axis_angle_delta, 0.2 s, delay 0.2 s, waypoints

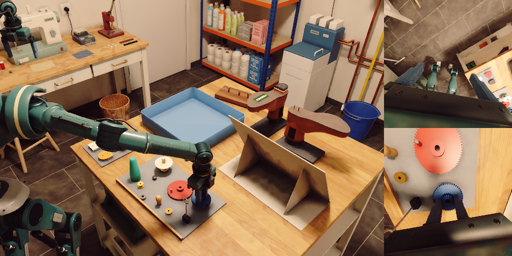R -7 -794 59, -1 0 -100, 82 -58 0, 28. L 505 35 374, 0 0 -100, 0 -100 0, 110. Base. Camera -827 -807 985, 80 5 -60, 6 -100 0

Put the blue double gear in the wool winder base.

right position: 7.1 4.3 3.1; rotation: -0.01 -0.25 0.97 0.7; gripper: 0.1
left position: 0.0 0.0 0.0
base: 0.0 0.0 0.0
